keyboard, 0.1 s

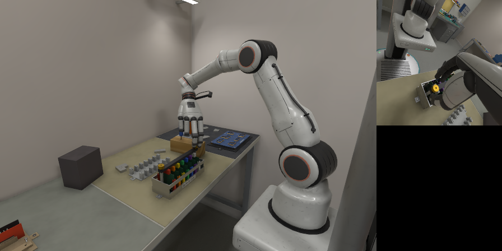R 31 346 855, 0 100 -10, 10 -10 -99, 52, tips 22 30 177, 34 103 178, 9 103 178, -14 57 94, -31 56 85. Base. Camera 494, 0 30 95, 100 1 0

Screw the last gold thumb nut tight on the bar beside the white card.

> d1 r15 s2 i2 q2 j1 z9
